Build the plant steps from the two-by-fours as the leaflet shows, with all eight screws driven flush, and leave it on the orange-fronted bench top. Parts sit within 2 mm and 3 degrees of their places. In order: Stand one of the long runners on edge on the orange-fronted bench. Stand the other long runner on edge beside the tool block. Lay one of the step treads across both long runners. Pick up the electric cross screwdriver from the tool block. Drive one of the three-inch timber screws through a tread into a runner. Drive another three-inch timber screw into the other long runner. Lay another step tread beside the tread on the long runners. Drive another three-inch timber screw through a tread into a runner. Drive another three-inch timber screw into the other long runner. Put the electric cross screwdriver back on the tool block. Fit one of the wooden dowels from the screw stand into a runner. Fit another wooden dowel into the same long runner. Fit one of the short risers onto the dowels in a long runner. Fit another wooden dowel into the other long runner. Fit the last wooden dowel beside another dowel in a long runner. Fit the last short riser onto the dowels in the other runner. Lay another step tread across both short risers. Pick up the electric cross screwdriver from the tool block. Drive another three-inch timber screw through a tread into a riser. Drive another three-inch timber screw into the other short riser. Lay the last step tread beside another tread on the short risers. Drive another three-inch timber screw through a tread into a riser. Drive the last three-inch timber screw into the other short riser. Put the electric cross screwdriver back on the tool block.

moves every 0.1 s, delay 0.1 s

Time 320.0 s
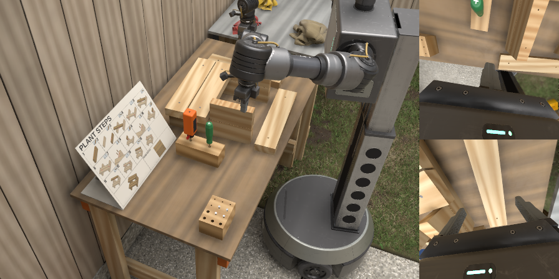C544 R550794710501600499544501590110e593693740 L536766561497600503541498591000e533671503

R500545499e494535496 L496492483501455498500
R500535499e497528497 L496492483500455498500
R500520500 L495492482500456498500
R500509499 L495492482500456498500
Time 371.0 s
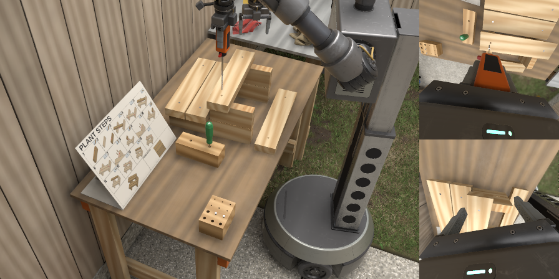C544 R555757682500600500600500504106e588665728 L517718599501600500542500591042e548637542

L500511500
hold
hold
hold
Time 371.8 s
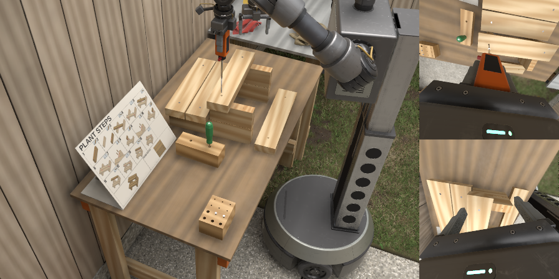C544 R555757682500600500600500504106e588665728 L517722600500600500542500591042e546640543

L501499498
hold
hold
L500508501
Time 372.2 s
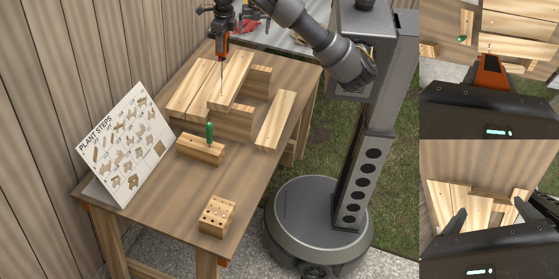C544 R555757682500600500600500504106e588665728 L517722599500600500542500591042e546640543

L501517501
L501523501
L500523500
L500520500
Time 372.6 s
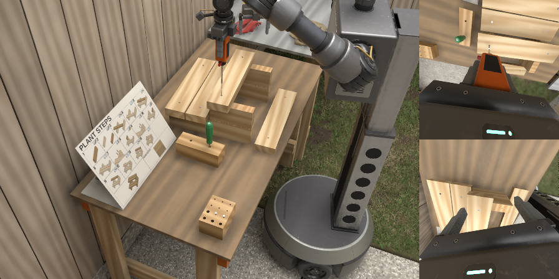C544 R555757682500600500600500504106e588665728 L517729599500600500542500591042e543644543

L501516500
L501510500
L501507500
hold
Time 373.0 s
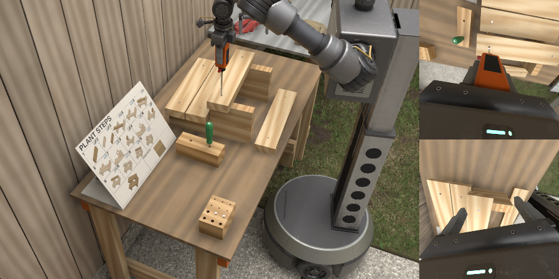C544 R555757682500600500600500504106e588665728 L517735599501600500542500591042e541648543

hold
L500502500
hold
hold
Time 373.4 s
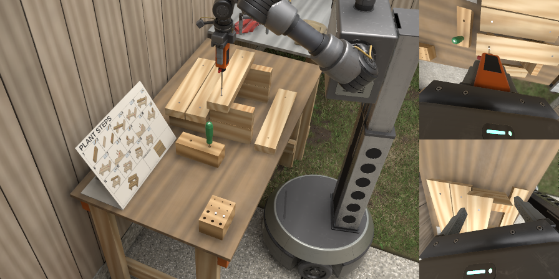C544 R555757682500600500600500504106e588665728 L517735599500600500542500591042e540648543

hold
hold
hold
hold
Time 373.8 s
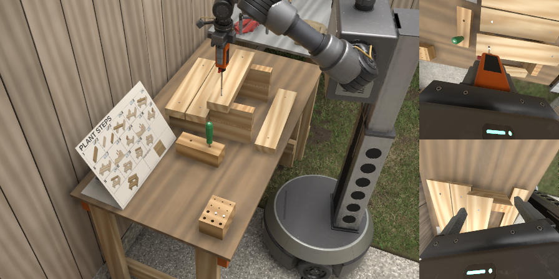C544 R555757682500600500600500504106e588665728 L517735599500600500542500591042e540648543

hold
hold
hold
hold
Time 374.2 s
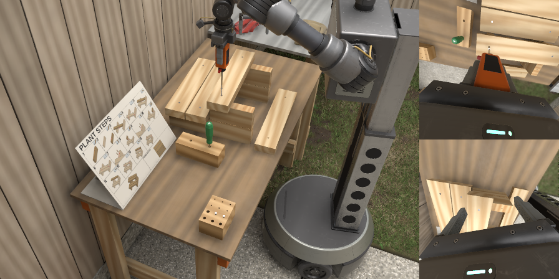C544 R555757682500600500600500504106e588665728 L517735599500600500542500591042e540648543

hold
L500504500
L500507500
L500510499
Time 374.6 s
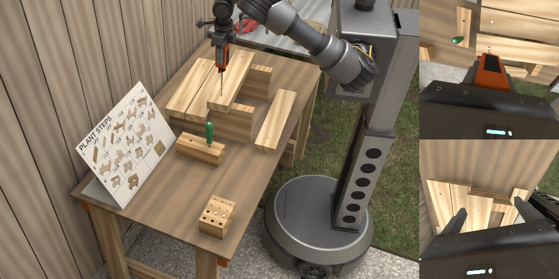C544 R555756682500600500600500504106e588665728 L517735599500600500542500591042e540648543

L500513499
L499515499
L499517499
hold
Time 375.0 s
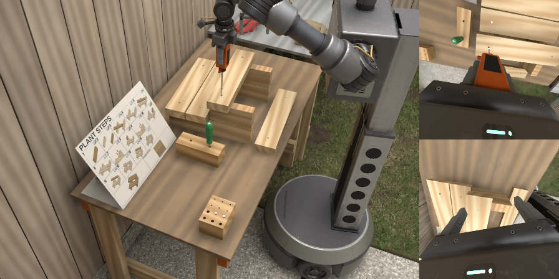C544 R555756682499600500600501504106e588665728 L518736600499600501542500591042e540648543

L499518499
L498518499
hold
L498518499
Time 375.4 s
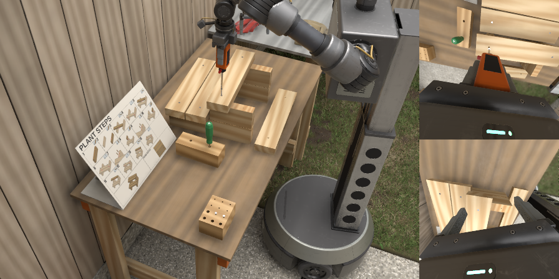C544 R555756682499600500600501504106e588665728 L518736599499600500542500591042e540649543

hold
L498518499
hold
L499518499
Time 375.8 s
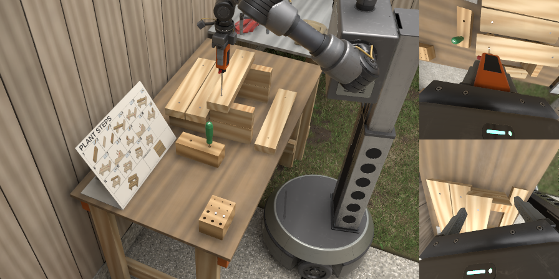C544 R555756682499600500600501504106e588665728 L518736599499600500541500591042e540649543

L499518500
L499518500
L498518500
L498518499
